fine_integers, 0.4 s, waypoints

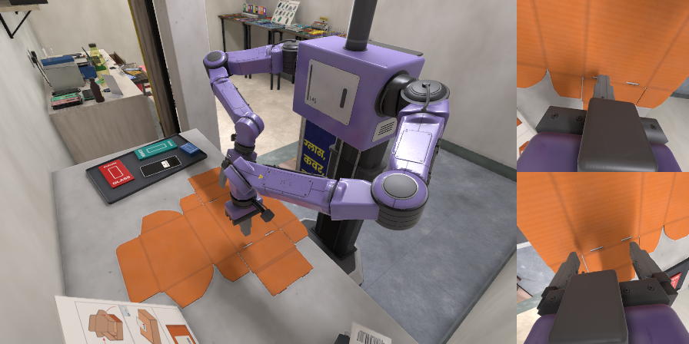R 421 -99 863, 32 1 -95, 95 3 32, 94. L 494 100 853, 0 0 -100, -100 -3 0, 0. Base. Camera 724 529 1465, -42 -66 -63, -84 54 0
42098,-9879,86294,20102,20785,3392,9400,49371,9955,85285,-22492,21900,65,0,0,0,0

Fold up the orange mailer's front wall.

34281,-3915,87294,19552,20206,4391,9400,49209,9868,85172,-22523,21907,33,0,-2,0,-4
